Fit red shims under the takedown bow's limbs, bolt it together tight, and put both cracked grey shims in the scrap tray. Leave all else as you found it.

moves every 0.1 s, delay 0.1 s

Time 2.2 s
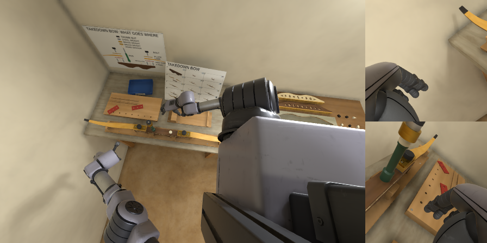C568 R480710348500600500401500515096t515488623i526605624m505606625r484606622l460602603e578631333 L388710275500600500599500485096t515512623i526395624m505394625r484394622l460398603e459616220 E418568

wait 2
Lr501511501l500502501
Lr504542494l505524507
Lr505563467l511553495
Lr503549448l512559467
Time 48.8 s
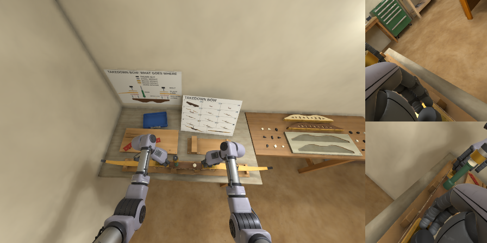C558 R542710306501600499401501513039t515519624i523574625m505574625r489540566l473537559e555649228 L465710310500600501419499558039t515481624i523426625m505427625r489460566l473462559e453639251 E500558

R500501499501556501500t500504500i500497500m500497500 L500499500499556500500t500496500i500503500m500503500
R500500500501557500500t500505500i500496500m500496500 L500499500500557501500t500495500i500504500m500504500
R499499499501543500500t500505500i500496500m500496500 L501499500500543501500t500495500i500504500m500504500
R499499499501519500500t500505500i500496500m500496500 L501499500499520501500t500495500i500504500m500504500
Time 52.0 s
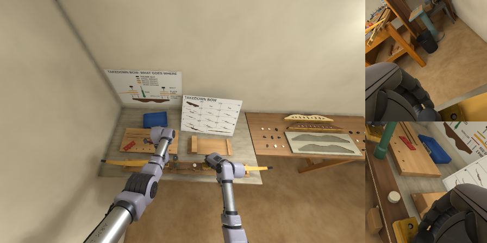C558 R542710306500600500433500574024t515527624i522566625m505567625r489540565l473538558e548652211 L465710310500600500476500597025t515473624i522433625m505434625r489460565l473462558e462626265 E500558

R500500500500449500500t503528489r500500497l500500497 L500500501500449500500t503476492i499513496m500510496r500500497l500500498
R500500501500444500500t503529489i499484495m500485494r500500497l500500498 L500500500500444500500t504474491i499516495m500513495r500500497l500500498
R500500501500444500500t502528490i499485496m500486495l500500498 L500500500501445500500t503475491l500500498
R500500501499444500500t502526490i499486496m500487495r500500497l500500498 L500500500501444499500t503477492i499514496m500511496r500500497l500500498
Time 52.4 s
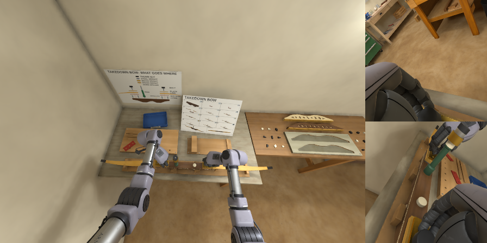C558 R542710306501600501400501505023t516528624i522566625m505566625r489540561l473538555e555649230 L465710310499600500415499552023t514472624i522433625m505435624r489460561l473462555e452640250 E500558

R500500500499444500500t501523492i499489497m500489496l500501498 L500500500501444499500t503480494i499511497m500509497l500500498
R499500500499444500500t501517495i499491498m500492498r500501498l500501498 L500500500500445499500t502485496i499509498m500506498r500499498l500499498
R499500500499443500500t500508498i500496499m500496499r500500499l500500499 L500500500500444499500t501492498i500504499m500503499r500500499l500500499
R499500500499444500500t500501500i500499500m500499500r500500501l500499501 L500500500501444500500t500499500i500501500m500501500r500500501l500500501
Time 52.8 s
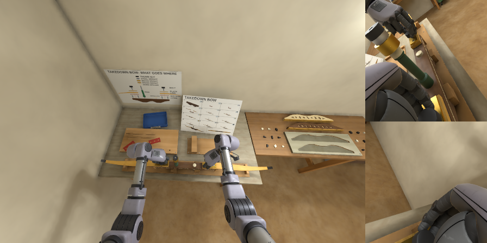C558 R542710306500600501428501431024t516527624i522566625m505566625r488541558l473538553e548640250 L465710310500600499404499473025t514473624i522433626m505434625r488459558l473462553e450649228 E500558

R499500500499458500500t500500499i500501500m500500499 L500500500501458500500t500500499i500499500m500499500
R499499500499479499500t500500499m500501500 L500500500501480500500t500500499
Rt499500500i500501500m500501500r500500501 Lt501500500i500499500r500500501
R499500499i500502500m500502500 Lt501501501i500499500m500499500
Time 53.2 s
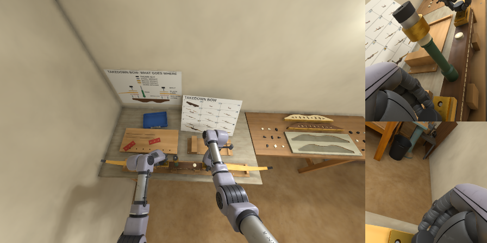C558 R542710306500600500460500409028t516524624i522568625m505568625r489540560l473537554e542635256 L465710310500600500421500438028t514475624i522432626m505433625r489459560l473462554e454651218 E500558

R499500500500500500500t500496500i500505500m500505500r500500501l500500501 Lt501505501i501495500m500495500l500500501
R499500500500501500500t500494500i501505500m500506500r500500503l500500503 L500500500500501500500t501506500i501494500m500494500r500501503l500501503
R500500500500517500500t499494500m500504500r500500504l500500504 L500500500500517500500t500504500i500496500r500501504l500501504
R501501500500539500500t499498500i500502500r500500504 L500500500500539500500t500501500r500500504
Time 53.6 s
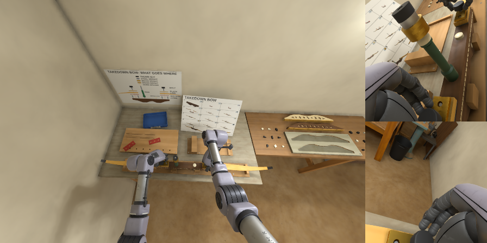C558 R542710306500600500451500413039t515519624i523573625m505573625r489540563l473537557e543636255 L465710309500600500416500446039t515481625i523426626m505428625r489460563l473463557e453650220 E500558

R501501500500552500500r500500503l500500502 L500500501500552500500m500499501r500500503l500500502
R501500500500556500500t500501500 L500500501500556500500
R500500499500556501500l500500501 L500500500499556500500m500499500r500500501
R501500499501556501500 L500499500499557500500
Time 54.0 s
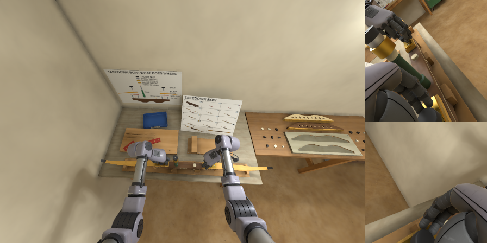C558 R542710306501600500404501473039t515519624i523574625m505574625r489540566l473537559e553645239 L465710310499600501402499521039t515481625i523426626m505426626r489460566l473463559e450645241 E500558

R500500499501557501500 L500499500499557500500
R499500499501557501500i500499500 L500499500499557500500t500498500i500502500m500501500
R500500499501557501500t500504500i500496500m500496500 L500499500499557500500t500495500i500505500m500504500
R500499500501557501500t500505500i500495500 L500498500500557501500t500494500i499506500m500505500
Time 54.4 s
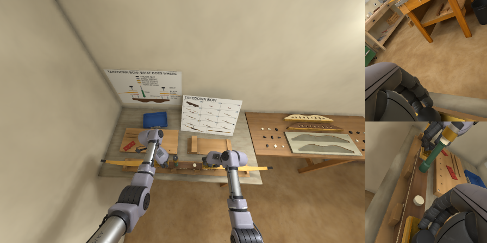C558 R542710306501600499415501552037t515520624i523572625m505573625r489540566l473537559e552651217 L464710310501600500450500586036t515479625i523428626m505428625r489460566l473463559e457631260 E500558

R500499500501540501500i500495500m500496500 L500498500500541501500t500494500i499506500m500505500
R499499499501519500500t500504500i500495500m500496500 L501499500t500496500m500505500
R500499501t500503500i500499500m500496500 L501500500499504501500t501489497i500506498m500504498r500500499
Rt500504500 Lt502475492i499513496m500510496r500500497l500500498
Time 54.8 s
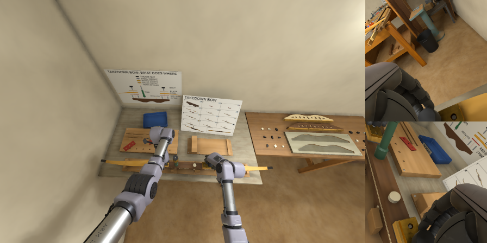C558 R542709306500600500439500579027t515525624i522568626m505568625r489540566l473537559e546652210 L465710310500600500484500599026t515474625i522432626m505433625r489460566l473463559e462625265 E500558

R501501500500484500500t501510497i499494498m500496498 L500500500500485500500t503470489i499516495m500512495
R500501500500463500500t502525492i499485496m500489496r500500497l500500498 L500500500500463500500t502475491i499514496m500510496r500500497l500500497
R501500500500450500500t504535485i498481493m500483492 L501500500500450500500i499514496r500500497
R500500500500448500500t503533486i499482494m500484493r500500497l500500497 L501500500500448500500t503478493i499513496m500509497l500500498
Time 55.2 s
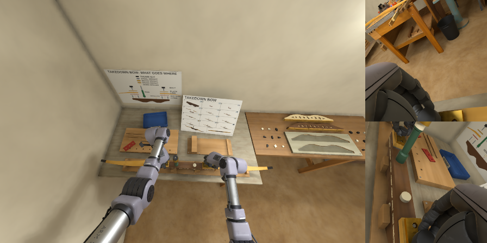C558 R542710305501600500411501546023t515528624i522566625m505566624r489540563l473537558e553651219 L464710310499600500443500582024t514472624i522433625m505433624r489460562l473463556e457632259 E500558

R500500501500447501500r500500497 L501500500501448499500t503482495i499511497m500507498r500500497l500500498
R500500501499446501500t503531488i499483495m500485494l500500498 L501500500501447499500t503483495i499510497l500500498
R500499501499447500500t502527490i499485496m500488496r500500497l500500498 L501499500500447499500t502486496i499509498m500505499r500499497l500499498
R499499500499446500500t501522493i499487497m500490497r500501497l500500498 L500499501500446499500t502487497i499508498m500504499l500499498
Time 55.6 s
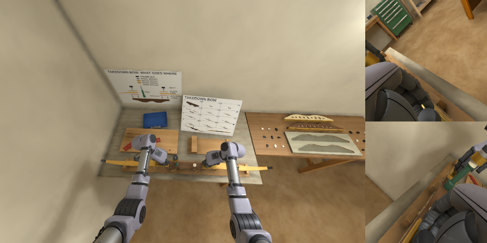C558 R542710306500600501405501470023t516528624i522566625m505566625r489540560l473537555e553645239 L465710310499600500402499518024t515473624i522433625m505434625r489460558l473462554e450645240 E500558

R499499500500447500500t500517495i499490497m500492497l500501498 L500499501501448500500t502488497i499507498m500503499r500499498l500499498
R499498500499446500500t500512497i499493498m500495498r500501497l500501498 L500498500501448500500t502489497r500499499
R499497500499462500500t500508498i500495499m500496499r500501498l500501498 L500497500501463499500t502490498i500506499r500499499l500499499
Rt500507498i500497499m500497499 L500497501501484500500r500498499
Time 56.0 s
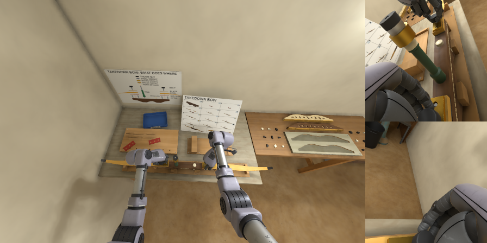C558 R542709305499600500445500416024t515526624i522566625m505566625r488542556l473538552e545637254 L464709309500600500412500452025t514474624i522433625m505433625r488458556l473461552e451650222 E500558

R499497501500496499500t500508498i500496499r500501499l500501499 Lt502488497l500499499
Rt500512497i500494498m500495498 L500498501500500500500t502489497m500503499l500499499
Rt501517495i499491497m500493497l500501499 L500498501t502491498i500505499
Rt501520494i499490497m500491496 Lt502492498m500502499
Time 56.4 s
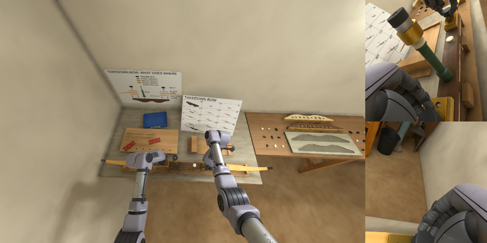C558 R542709305500600500448500414024t515526624i522565625m505566625r488543556l472540551e544636254 L465709309500600500414500449025t515474625i522433626m505433625r488457556l472460551e452650221 E500558

Rt501521494 Lr500500501l500500501
Rt501523493i499489497m500490496 Lr500501501
Rt501516496i499492498m500493498 Lt501495499i500503499m500501500
R499499501500499501500t500504499i500498499m500498499 L500500501t500498500i500501500m500501500r500500499l500500499
R499500501t500499500i500500499m500500499 L500501501t499500500i500499500m500499500
R499501501500500500500t500499500i500501500m500501500 L500502500t500501500
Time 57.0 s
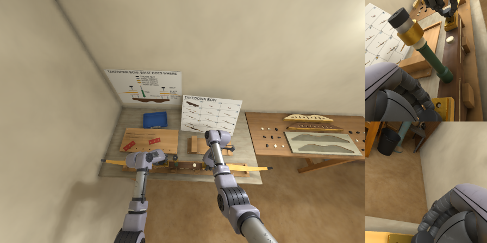C558 R542709306500600500449500414026t516526624i522566625m505567625r488543555l472540551e544636255 L465709310500600500414500449027t515475625i522433626m505433625r488457556l472460551e452650222 E500558

R499502500t500499500m500501500 Li500499500m500498500
Ri500501500m500501500 L500502500t500501500i500498500m500498500
Rt500497500i500503500m500503500 Lt500503500i500496500m500496500
Rt499494500i501506500m500505500r500499503l500499503 Lt500506499i501493499m500494500r500501504l500501503
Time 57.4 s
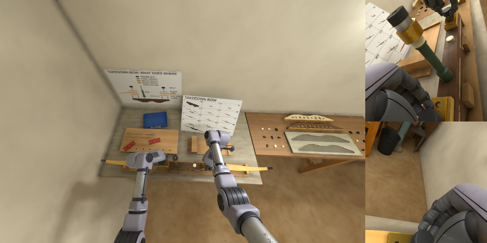C558 R542710306500600500449500414030t516524624i522569625m505568625r488543555l472540551e544636255 L465710310500600500414500449032t515477625i522431626m505430625r488457555l472460550e452650222 E500558

R501500500500505500500m500505500r500497506l501498505 L499500500500505500500t500504499r500503506l501502505
R501500500500524500500t500498500r500497507l500498506 L500500500500523500500i500497500r500502508l501502507
R501501500500543500500r500499506l500499505 L500500500500542500500
R501500500500551500500r500500504 L500499500500551500500t500499500i500501500r500500504l500500504
